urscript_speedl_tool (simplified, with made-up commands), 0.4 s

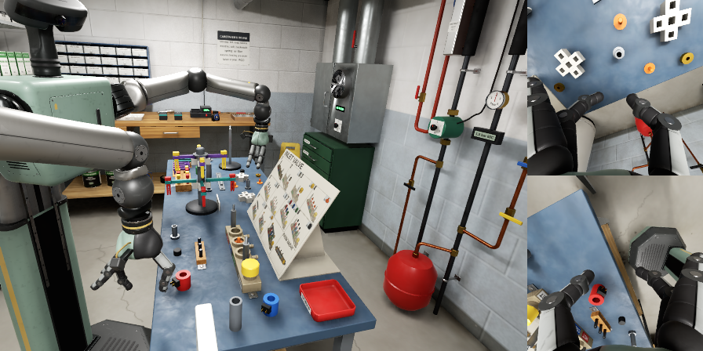R -246 477 551, 1 100 0, -100 1 3, 61, tips 0 -41 144, 23 100 131, 0 38 146, -23 102 129. L 1 421 1320, -1 100 -1, 28 1 96, 33, tips 0 26 145, 23 -101 131, 0 -25 146, -23 -101 131. Base. Camera 564, 2 35 94, 100 -5 0

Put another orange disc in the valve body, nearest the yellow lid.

right: speedl(in_tool([-0.001, 0.000, 0.000, 0.00, 0.00, 0.00]), a=5)
right: rq_move(130)
right: set_thumb([0.000, 0.000, 0.000])
right: set_index([0.000, 0.000, 0.000])
right: set_middle([0.000, 0.000, 0.000])
right: set_ring([0.000, 0.000, 0.000])
left: speedl(in_tool([0.055, 0.171, 0.138, 0.01, -0.02, -0.74]), a=5)
left: rq_move(187)
left: set_thumb([0.000, 0.000, 0.000])
left: set_index([0.000, 0.000, 0.000])
left: set_middle([0.000, 0.000, 0.000])
left: set_ring([0.000, 0.000, 0.000])
set_base([0.000, 0.000, 0.000])
